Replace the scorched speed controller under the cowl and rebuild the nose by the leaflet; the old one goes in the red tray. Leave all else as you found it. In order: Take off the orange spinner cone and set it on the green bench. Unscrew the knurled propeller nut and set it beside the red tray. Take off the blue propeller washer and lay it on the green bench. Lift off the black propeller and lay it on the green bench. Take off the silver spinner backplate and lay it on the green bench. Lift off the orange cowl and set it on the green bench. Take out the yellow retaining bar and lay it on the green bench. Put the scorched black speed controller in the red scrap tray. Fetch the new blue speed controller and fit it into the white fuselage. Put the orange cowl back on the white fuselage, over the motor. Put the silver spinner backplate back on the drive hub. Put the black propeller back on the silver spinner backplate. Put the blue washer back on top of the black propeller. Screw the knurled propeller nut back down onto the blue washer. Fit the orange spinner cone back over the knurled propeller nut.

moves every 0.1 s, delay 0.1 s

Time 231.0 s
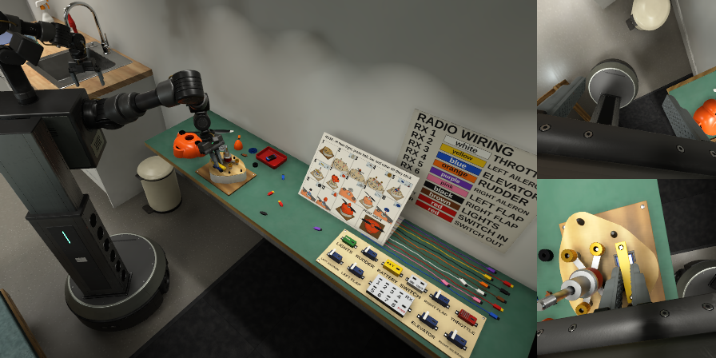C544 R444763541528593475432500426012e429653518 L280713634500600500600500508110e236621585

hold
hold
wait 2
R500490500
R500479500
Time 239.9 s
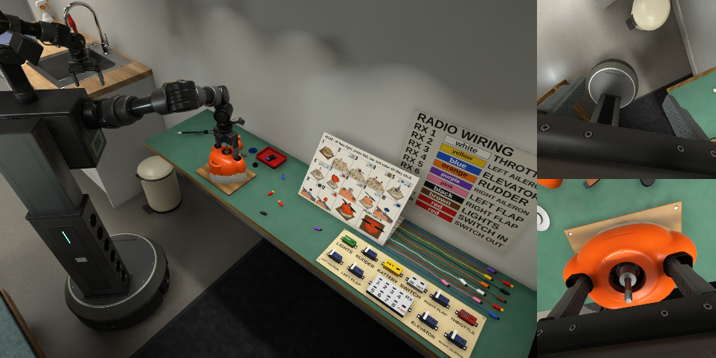C544 R453755552500600500574500433105e426654505 L280713634500600500600500508110e236621585

R500501500500500500500
hold
hold
R500501500500500500510
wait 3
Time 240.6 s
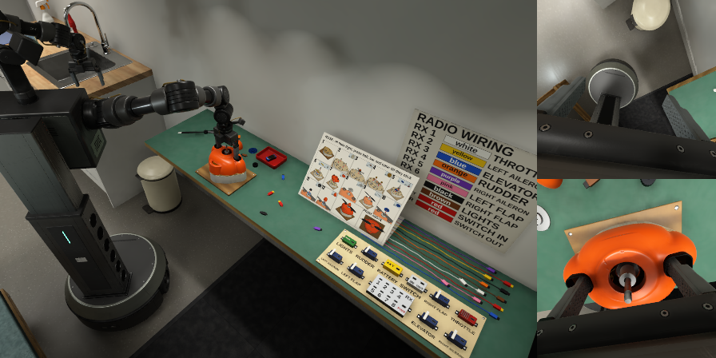C544 R453755552500600500574500433110e426654505 L280713634500600500600500508110e236621585

hold
hold
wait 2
R500489500
R500479500
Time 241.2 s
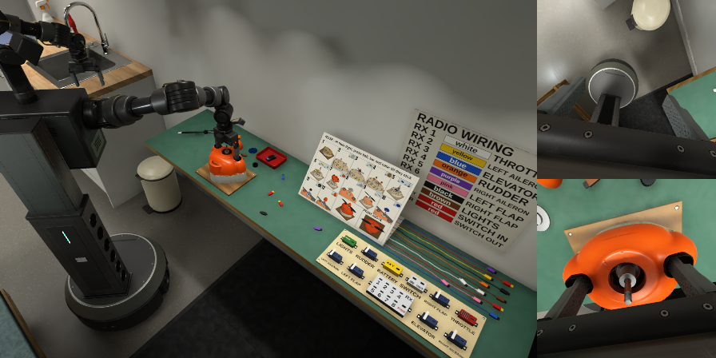C544 R453754552500600500574500433110e426654505 L281713634500600500600500508110e236621585

R502477503500501500500
R505481509500504500500
R512487522500508500500e507503518
R517493536499513500460
